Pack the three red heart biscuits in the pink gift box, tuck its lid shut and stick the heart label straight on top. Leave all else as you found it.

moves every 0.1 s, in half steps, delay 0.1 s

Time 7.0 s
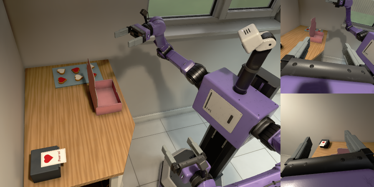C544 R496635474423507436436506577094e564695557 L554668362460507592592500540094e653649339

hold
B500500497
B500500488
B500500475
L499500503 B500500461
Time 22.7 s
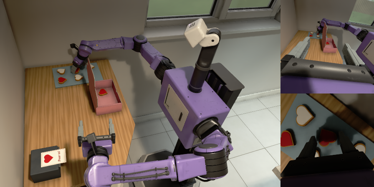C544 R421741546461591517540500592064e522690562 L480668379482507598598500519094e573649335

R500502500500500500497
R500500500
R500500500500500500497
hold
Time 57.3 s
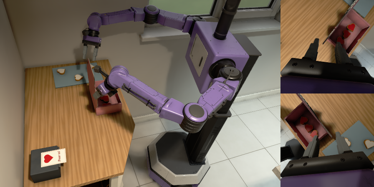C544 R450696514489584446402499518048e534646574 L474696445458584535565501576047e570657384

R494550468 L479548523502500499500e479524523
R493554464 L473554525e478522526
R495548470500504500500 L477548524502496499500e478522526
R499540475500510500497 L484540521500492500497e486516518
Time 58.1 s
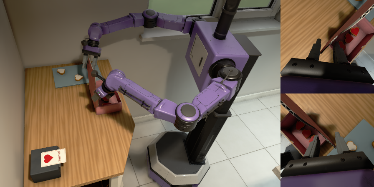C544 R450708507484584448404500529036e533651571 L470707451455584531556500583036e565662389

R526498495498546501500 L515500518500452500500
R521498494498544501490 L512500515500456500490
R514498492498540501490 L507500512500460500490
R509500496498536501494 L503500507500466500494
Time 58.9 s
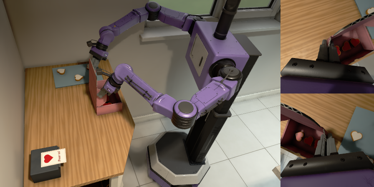C544 R455708506466584457421500561007e536644582 L473707455446584512523500597007e563661391

hold
hold
R500500500501514502500 L502500499500482500500
R503500497501526502500 L501500504498466501500
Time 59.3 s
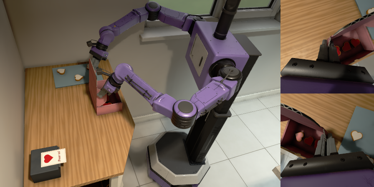C544 R455708506466584457421500562007e536644582 L473707456446584512522501597006e563661391

R504500494501540502500 L503500507498452501500
R506500493500546500500 L501500508500448500500
R506500493497550499497 L499500509503448501500
R506500493496550501500 L499500509503448503500
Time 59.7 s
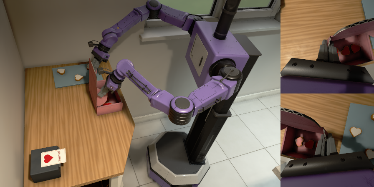C544 R455708505457583465435498576007e537640581 L473707456445583498499502600006e560660394

R511502496494550507500 L506502511500452511500
R517506500489546517500 L513504512497456520500
R525510503485538527500 L523508515494462530500e490510519
R532514505481530535500 L527510515491470540500e493514515
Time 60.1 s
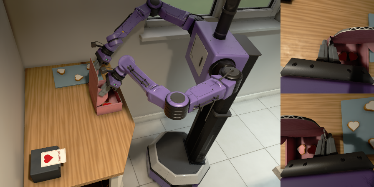C544 R457708504445580475456498590006e537635579 L474708458442580483474501596006e556658400

R533518509479522540500 L532514516489478545500e494514513
R534522511476514545500 L534518515487486550500
R534526511477508547500 L534522515484494553500
R534528511478502549500 L533526513484498553500
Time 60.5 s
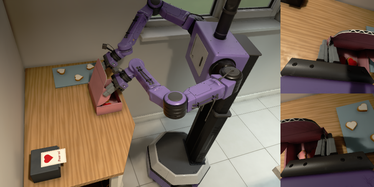C544 R462710506426563475467500594006e538636584 L479710460428563471462499593006e555660402

R531530510478500549500 L531528514481500552500
R529532508478500549500 L530530512481500552500
R525532510480500548500 L528532511481500552500
R522534509480500548500 L525532510482500549500
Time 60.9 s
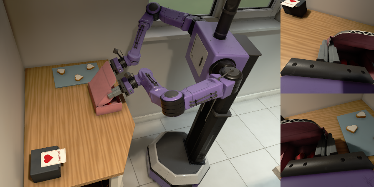C544 R467715507413538469467502594006e539648591 L484714462414538465462498592006e554662405

R520532507483500545500 L521530509483500547500
R517528504484500538500 L518528508486500542500
R514524503488500530500 L513522506489500532500
R511518502491500522514 L510516505490500525500
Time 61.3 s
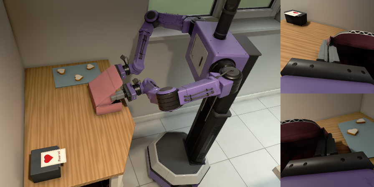C544 R470720508407513467467503594006e540661591 L487719463408514463463497593006e550664414

R509510501495500515500 L505510502
R511506502 L503504501497500510500
R530500510
R556498517500500500495
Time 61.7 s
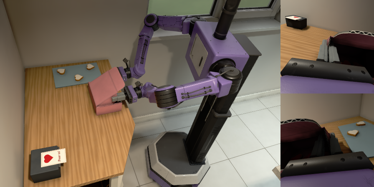C544 R471721509406504466467503594020e540666590 L488720464407504463463497593006e549666419

R586490523502496495500
R608478519503492490495 L500500500
R621462508505488485500
R622446490506484481497
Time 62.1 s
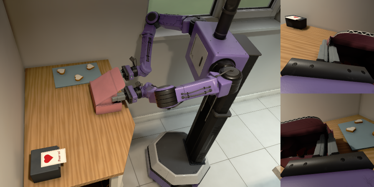C544 R484720512407507464465503593010e543664595 L488720464407504463463497593006e549666419

R602426466507482478500
R579410442508480476497
R552398423509480478500
R531396411507480478500
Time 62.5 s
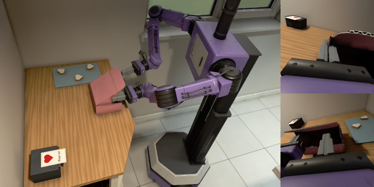C544 R499709507412519457457505590000e546656603 L488720464407504463463497593006e549666419

R500416404506482481500
R474444403506484483500
R457486420503488486500
R457518442
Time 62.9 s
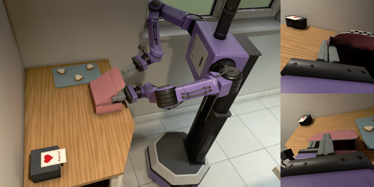C544 R500697495418528450450506586000e543646598 L488720464407504463463497593006e549666419

R476540471500496496500
R497548493
R511550502
R513548506
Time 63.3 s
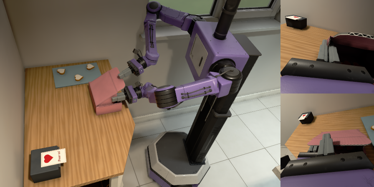C544 R496702488421532448447507585000e540647592 L488721464407504463463497593006e549666419

R508546503
R503542503
R505532502
L500498500500500500514
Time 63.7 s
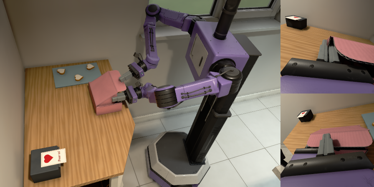C544 R497707488421531448447507585000e539651591 L488721464407503463463497593006e549666419

R506510504
R505504502 L507500502501500497500
R505502502 L530500510500500496500
L556500517502500493500
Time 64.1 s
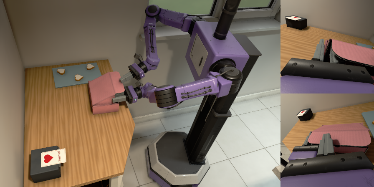C544 R498709488421532448447507585000e539652591 L488720464407504463463497593020e549666419

R503504501 L580498508503502486500
R503506503 L589496486507504478497
R505512502 L575494450509506467500
R509520501 L554490422513508461505
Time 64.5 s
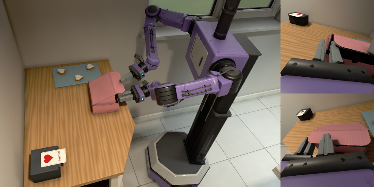C544 R498710489421532448447507585000e539652591 L499720465407512465464498593017e549663419

R513538501 L523486414515512456500
R516554503 L496484420519516454511
R515570505 L473482435520520456500
R511570507 L461482446522522457508
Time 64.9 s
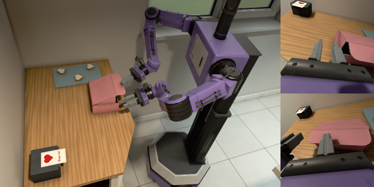C544 R500715489421532448447507585000e539655590 L503718452411535472470498595030e558659397

R504534505503500492500 L453480454522522457500
R496484501505500485500 L451480456522522457508
R487434494507500478500 L450478457522524457500
R477406490508500476500 L450478459522524457509
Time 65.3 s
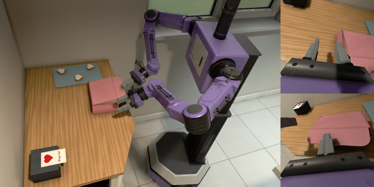C544 R501720490422536449448508585000e539658589 L496716445419558487479493598046e572655381

R467396487509500478500 L449476466525526459500
R462398484509500479500 L448476475526526460508
R474408478507500485500 L442478488528526462500
R498422471504500488500 L439478502529528463508
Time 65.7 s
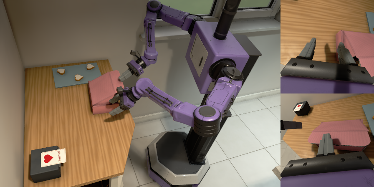C544 R496705488427547451449510585000e540645591 L488712439433574505490485598063e579651376

R542456469 L434480518530530467500e464500524
R578490475 L434480534532530471508
R585514487 L429482550536532476500
R571522501 L428484564536532478508
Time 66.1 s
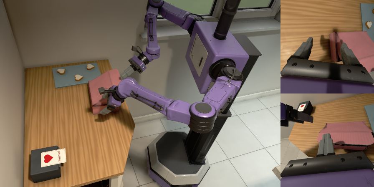C544 R502698483429550451449511585000e540637588 L478710441450582526501471596079e575650379

R543518507 L429488572538534481500
R520512507 L436492573536532482500
L455496557527524488500
L475496535
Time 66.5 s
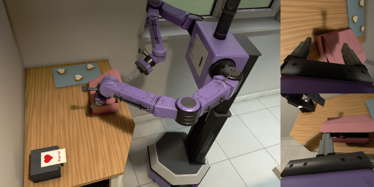C544 R509700484429550451449511585000e539637587 L467708451465580549512452587087e564654389

hold
hold
hold
hold
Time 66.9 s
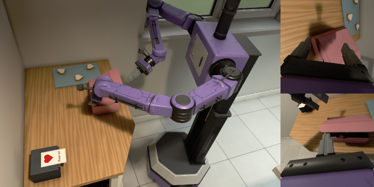C544 R509700484429550451449511585000e539638587 L465707454469578554515448584087e560656394

R495506498500502504500 L492516518504506499500
R489512493498506507500 L484532538506514498500
R485520489498510507500 L477550562509524496500
R479522484497512508500 L471562577511528496497
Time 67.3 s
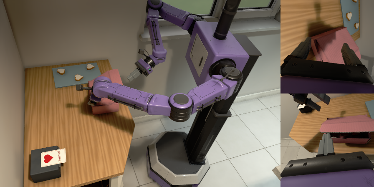C544 R508701483427549452450510586000e539638586 L464710457471577557518446582087e559657396

R479522484498510505500 L473568581511524496500
R479518484 L482566577507518497500
R482514487499504503500 L491560566
R485512489 L496550553503504501493
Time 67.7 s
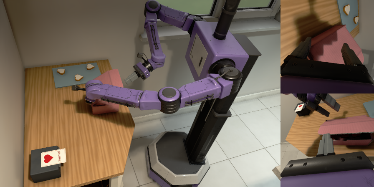C544 R505704481423546455454510588000e536641580 L460719468480575563526442577087e551664412

R483510489 L500534534
R481512490
R477514490501500497500 L500508506
R478518491502500495500
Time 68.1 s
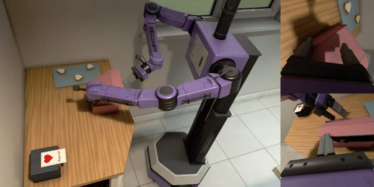C544 R502706479423546456455510589000e535643578 L460725475481574564528441576080e550667419

R476524494505500490500
R474532493504500483500
R474544493507500478500
R476552494507500474500
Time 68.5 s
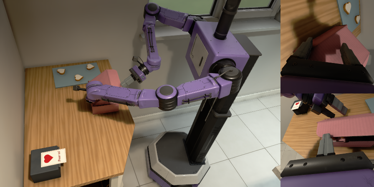C544 R499710478425550456455511589000e535644577 L459725474480574564528442576080e550667419

R480554497510500464500 L503504503500504500500
R482548498512500459500 L504506505499506503500
R481540496511500462500 L507508506498510507500
R481534494508500469500 L507510506497512508500
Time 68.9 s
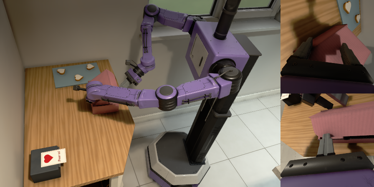C544 R497718478436565460458513590000e535645576 L460725475481574564530442576080e550668419

R479526495508500471500 L507510506498510507500
R479522495509500467500 L507510506498508505500
R484520497513500461500 L507514506498510507500
R493526498513500456500 L507518508497512510500
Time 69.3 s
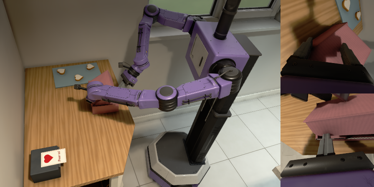C544 R494722477448577463460516590000e534645573 L460726475480574564537445575080e550668418

R500530500512500457500 L507522508497514510500
R504532500510500460500 L507522508497512508500
R503524501506500472500 L507520506
R500514500
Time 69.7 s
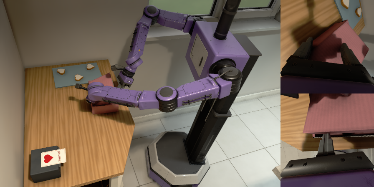C544 R494726477466589469464518591000e534645569 L461728476480574564544448573080e550669418

hold
hold
hold
hold
R507482508501498502500 L505512502500502500500
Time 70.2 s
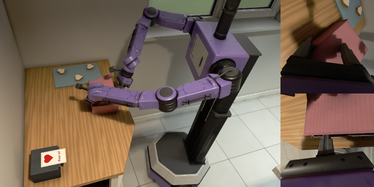C544 R495728477470591470465519592000e533646568 L461729476481574564545449573080e550669419

R516466515501494504500 L506516504498504501500
R509452524505484509500 L506518504
R494450528509474514500 L506520504498504501500
R469454527513466517500 L503520501499504503500
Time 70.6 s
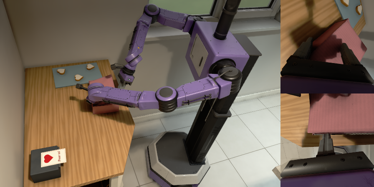C544 R496723479469590470460517590000e534643571 L461730477481574565547449572080e550670419

R452466520515462518500 L501516502
R440490512515462518500 L500514500
R440514506513466517500 L500512500
R456542502509474514500 L500512500496500501500
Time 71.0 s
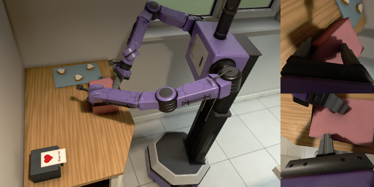C544 R491718482467590470445507583000e535639573 L461731477481573566548449571080e550671419

R472558500505482509500
R489560500504490505500
R496550500
R498534501
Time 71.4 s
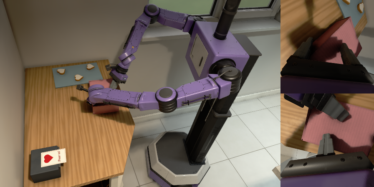C544 R485726482466589470434500575000e534643570 L462732477481574565549450572080e550671419

L500500500
hold
hold
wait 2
R498482501500498500500 L501474487498502501504
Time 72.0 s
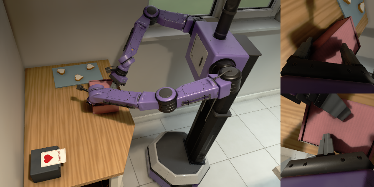C544 R485729482466589470434500575000e534645569 L461732477481574564549450572080e550671419

R494460502500496500500 L501450470494504502500
R486438503500492500500 L502436442485504510497
R475426503500488500500 L502440420474504521489
R456428504500484500500 L501452406465504526500
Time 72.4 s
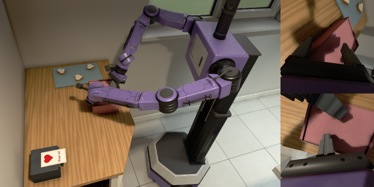C544 R484725483466589469433500574000e534643570 L461727473481575563550453572079e551668415

R435432503500482500500 L499460400460504530494
R417440501500480500500 L497466401458504531500
R408448500500478500500 L497470401456504531494
R415456500500480500500 L497474403457504533500
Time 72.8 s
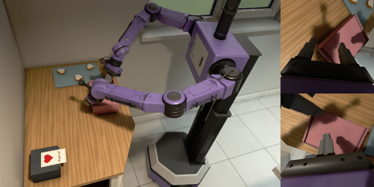C544 R476714483469589467427500568000e534641570 L462720459470583548557475578067e555660403

R430462501498482501500 L499478402457504533496
R453474501 L500482404459504533500
L498486404458504531495
L497492407456504531500
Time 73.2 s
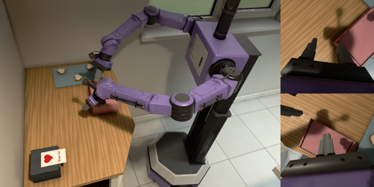C544 R464708483473589464420500560000e533643565 L461716444456585529560504580057e560654393

L497494407456504531497
L498498409456504531500
L498500411456504531496
L498502411457504533500
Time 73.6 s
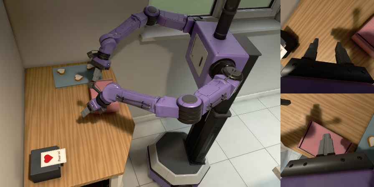C544 R463707483473589463420500560000e533644565 L461715429442581511559532574049e566650387

L497502412457504533496
L497502412457504533500
L497502413457504533496e530518472
Re500500500 L499502413456504531500e532524473
